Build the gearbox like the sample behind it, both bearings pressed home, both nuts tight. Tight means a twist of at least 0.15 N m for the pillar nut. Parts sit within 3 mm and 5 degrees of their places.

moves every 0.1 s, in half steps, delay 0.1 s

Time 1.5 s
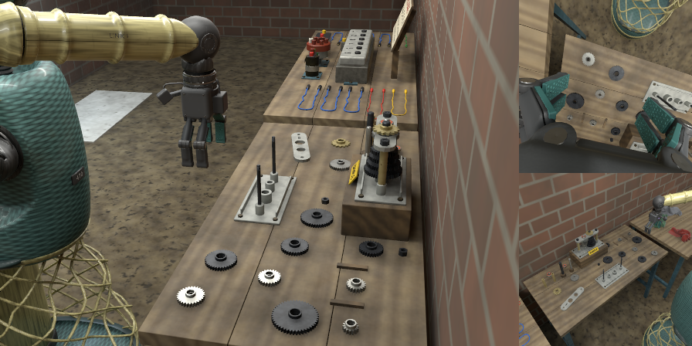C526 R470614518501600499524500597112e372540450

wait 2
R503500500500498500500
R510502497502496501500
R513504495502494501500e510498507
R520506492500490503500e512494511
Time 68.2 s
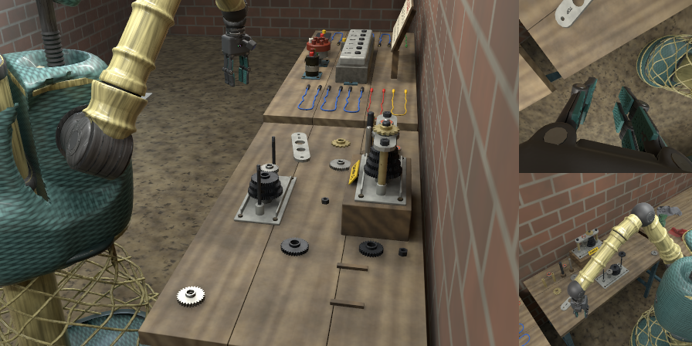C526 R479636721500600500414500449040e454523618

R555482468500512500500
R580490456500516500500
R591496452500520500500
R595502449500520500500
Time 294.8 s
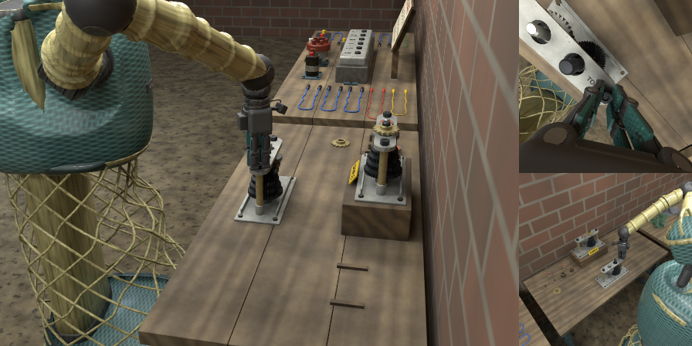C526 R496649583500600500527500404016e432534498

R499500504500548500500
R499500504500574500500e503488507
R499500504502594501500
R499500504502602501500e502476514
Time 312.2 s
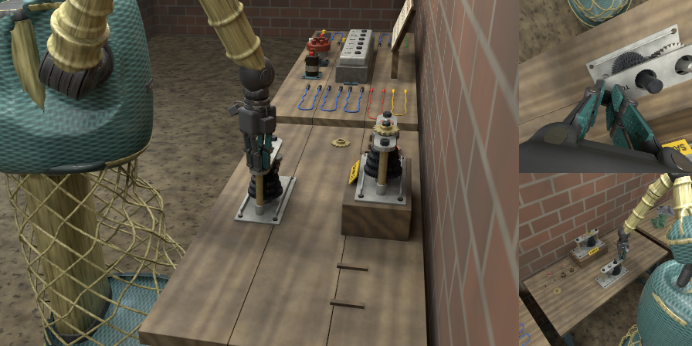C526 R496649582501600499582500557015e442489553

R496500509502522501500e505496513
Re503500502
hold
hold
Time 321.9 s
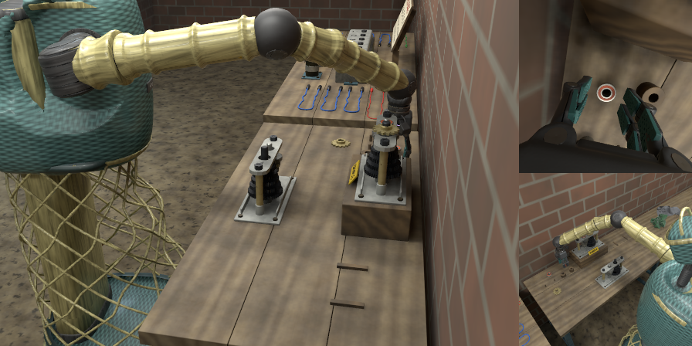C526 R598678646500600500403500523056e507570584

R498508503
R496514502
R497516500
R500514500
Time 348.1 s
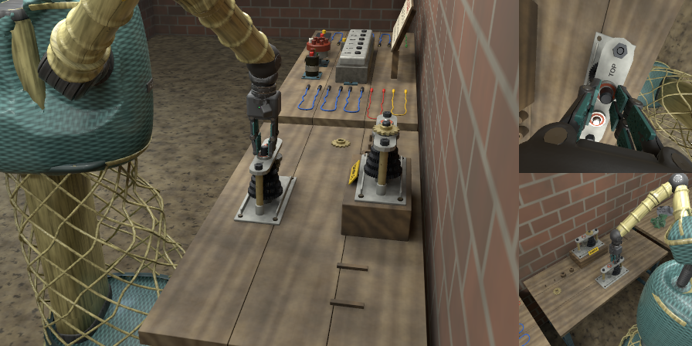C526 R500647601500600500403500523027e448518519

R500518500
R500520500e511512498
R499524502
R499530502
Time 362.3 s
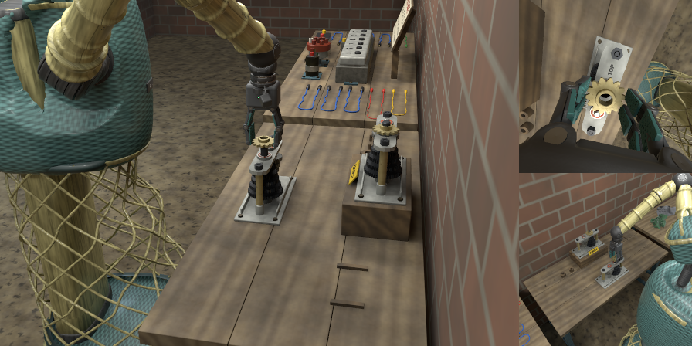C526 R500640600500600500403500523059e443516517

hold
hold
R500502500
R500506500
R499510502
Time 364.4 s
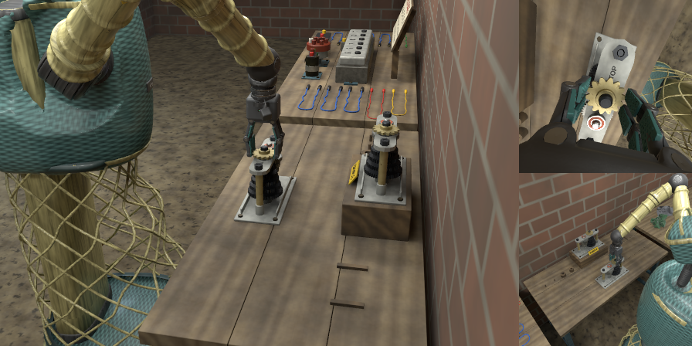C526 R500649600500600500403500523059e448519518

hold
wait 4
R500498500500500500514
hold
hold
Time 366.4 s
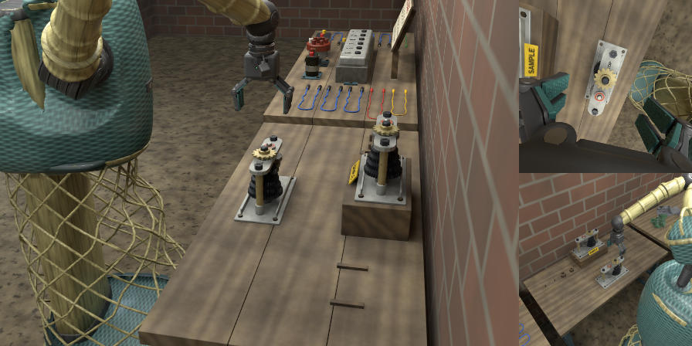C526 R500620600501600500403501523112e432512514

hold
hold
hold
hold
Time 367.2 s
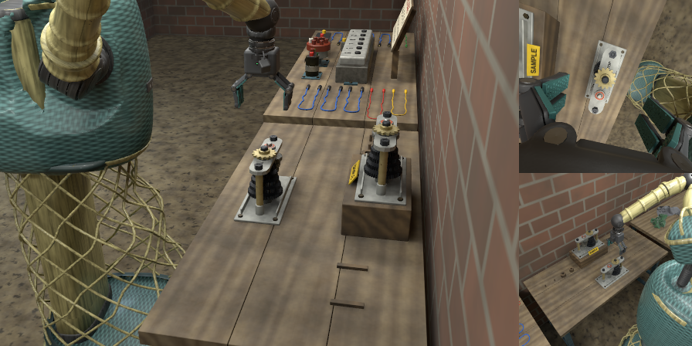C526 R500618600500600500403500523112e431511514

hold
hold
hold
hold
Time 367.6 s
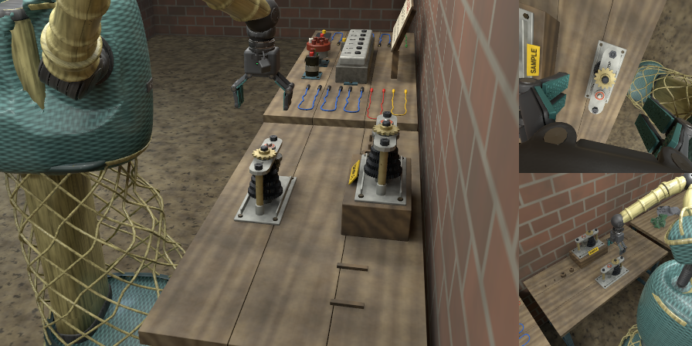C526 R500618600500600500403500523112e431511514

done
